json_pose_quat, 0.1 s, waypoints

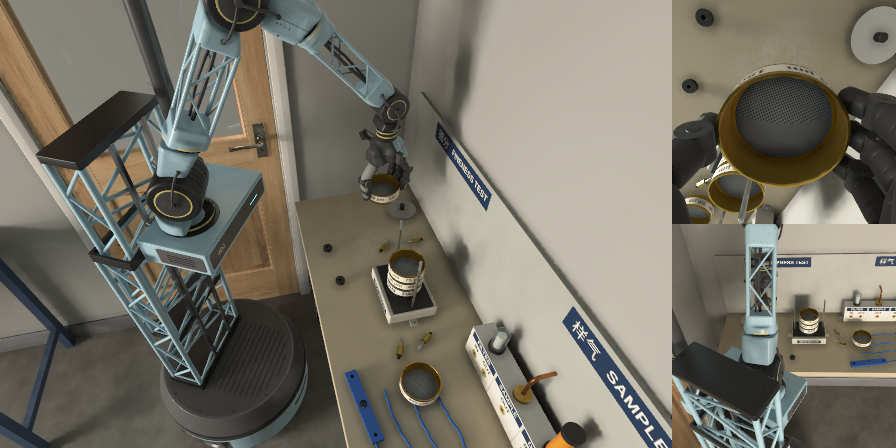R 535 304 270, 0 0 -100, 59 80 0, 97, tips 0 -62 176, 30 52 178, 0 59 178, -30 50 178. Base. Camera 689 -664 1093, -21 67 -71, 96 28 -2
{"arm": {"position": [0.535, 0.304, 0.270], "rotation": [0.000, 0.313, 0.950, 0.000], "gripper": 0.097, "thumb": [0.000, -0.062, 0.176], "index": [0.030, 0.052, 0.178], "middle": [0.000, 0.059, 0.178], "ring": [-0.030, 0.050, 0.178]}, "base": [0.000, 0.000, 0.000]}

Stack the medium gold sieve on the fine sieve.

{"arm": {"position": [0.558, 0.269, 0.301], "rotation": [-0.002, 0.328, 0.945, -0.001], "gripper": 0.082, "thumb": [0.000, -0.034, 0.174], "index": [0.030, 0.037, 0.177], "middle": [0.000, 0.041, 0.177], "ring": [-0.030, 0.034, 0.177]}, "base": [0.001, 0.000, 0.000]}
